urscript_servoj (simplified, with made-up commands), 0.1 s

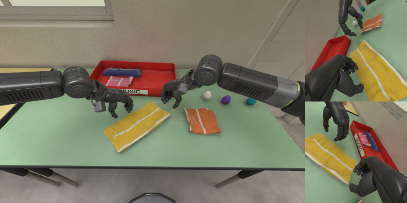R joints 93 41 -84 105 80 -60 20, 505 -76 109, -8 2 -100, 69 72 -5, 33, tips 14 23 124, 21 71 125, 4 71 126, -13 72 122, -28 73 109. L joints 114 50 -113 115 88 -43 13, 467 131 92, -3 4 -100, -61 79 5, 44, tips 15 -17 125, 21 -76 125, 4 -76 126, -13 -77 122, -28 -78 109. Torso joints 210. Base. Head 0 40. Camera 139 0 516, 68 0 -73, 0 -100 0
right: servoj([1.6198, 0.7236, -1.4636, 1.8271, 1.4046, -1.0482, 0.3473])
right: rq_move(167)
right: set_thumb([0.014, 0.023, 0.124])
right: set_index([0.021, 0.071, 0.125])
right: set_middle([0.004, 0.071, 0.126])
right: set_ring([-0.013, 0.072, 0.122])
right: set_little([-0.028, 0.073, 0.109])
left: servoj([1.9893, 0.8776, -1.9779, 2.0010, 1.5353, -0.7500, 0.2249])
left: rq_move(139)
left: set_thumb([0.015, -0.017, 0.125])
left: set_index([0.021, -0.076, 0.125])
left: set_middle([0.004, -0.076, 0.126])
left: set_ring([-0.013, -0.077, 0.122])
left: set_little([-0.028, -0.078, 0.109])
set_torso([0.210])
set_base([0.000, 0.000, 0.0000])
set_head([0.0008, 0.6978])

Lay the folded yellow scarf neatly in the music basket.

right: servoj([1.6373, 0.7571, -1.4978, 1.9217, 1.2848, -1.0509, 0.6061])
right: rq_move(163)
right: set_thumb([0.015, 0.022, 0.124])
right: set_index([0.021, 0.072, 0.125])
right: set_ring([-0.013, 0.071, 0.122])
right: set_little([-0.027, 0.073, 0.109])
left: servoj([1.9868, 0.8292, -1.9854, 1.9634, 1.5366, -0.7254, 0.2386])
left: set_thumb([0.015, -0.017, 0.124])
left: set_little([-0.028, -0.079, 0.109])
